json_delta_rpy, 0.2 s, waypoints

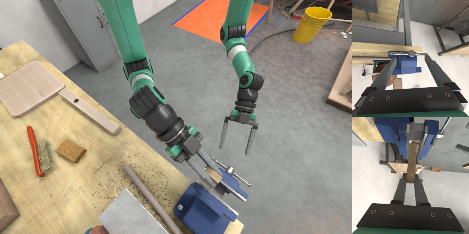R 468 -76 1110, 68 45 -58, -55 84 0, 18. L 379 64 964, 69 -43 -59, 53 85 0, 80. Base. Camera 518 -165 1523, -51 9 -86, 27 96 -5

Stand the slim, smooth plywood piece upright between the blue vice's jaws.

{"right": {"position": {"x": 9.5, "y": 15.2, "z": 0.0}, "rotation": {"roll": 0.1, "pitch": -0.1, "yaw": 1.1}, "grip": 0.00}, "left": {"position": {"x": -0.3, "y": -0.2, "z": -0.3}, "rotation": {"roll": 0.1, "pitch": 0.2, "yaw": 0.0}}, "base": {"forward": -0.1, "left": -0.1, "turn_left": 0.0}}
